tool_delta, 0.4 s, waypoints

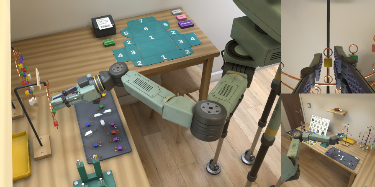R -330 746 720, -93 21 -30, 31 0 -95, 19. Base. Camera 983, -3 71 71, 100 4 0

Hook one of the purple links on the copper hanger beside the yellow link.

R509500477500505499500 B500500500
